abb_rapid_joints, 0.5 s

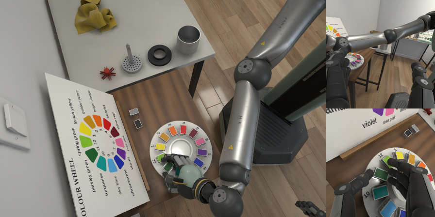R joints 61 2 -56 43 24 -108 149, 723 -224 40, 8 -68 -72, -84 -44 32, 29, tips 0 -24 145, 23 23 146, 0 23 146, -23 23 147. L joints 60 52 -60 93 -48 59 142, 516 88 226, -24 -97 -7, -97 23 10, 126, tips 0 76 145, 23 -74 147, 0 -74 147, -23 -74 147. Torso joints 660. Camera 788 -184 748, -27 -26 -93, -69 72 0
T_ROB_R: MoveAbsJ [60.8,1.9,-56.5,43.3,23.9,-108.1,148.5], vmax, fine, tool0;
T_ROB_R: g_MoveTo 29.1;
T_ROB_R: Set_thumb [0.0,-24.1,144.6];
T_ROB_R: Set_index [23.0,22.8,146.4];
T_ROB_R: Set_middle [0.0,22.8,146.4];
T_ROB_R: Set_ring [-23.0,22.7,146.8];
T_ROB_L: MoveAbsJ [60.5,52.5,-60.3,92.6,-47.5,59.0,141.5], vmax, fine, tool0;
T_ROB_L: g_MoveTo 126.1;
T_ROB_L: Set_thumb [0.0,75.8,144.9];
T_ROB_L: Set_index [23.0,-74.1,146.5];
T_ROB_L: Set_middle [0.0,-74.1,146.5];
T_ROB_L: Set_ring [-23.0,-74.1,146.5];
Set_torso [660.4];

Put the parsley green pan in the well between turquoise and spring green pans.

T_ROB_R: MoveAbsJ [61.4,3.4,-57.0,46.5,24.0,-110.4,147.4], vmax, fine, tool0;
T_ROB_R: g_MoveTo 30.3;
T_ROB_R: Set_thumb [0.0,-24.5,144.6];
T_ROB_R: Set_index [23.0,22.4,146.3];
T_ROB_R: Set_middle [0.0,22.4,146.3];
T_ROB_R: Set_ring [-23.0,22.1,146.8];
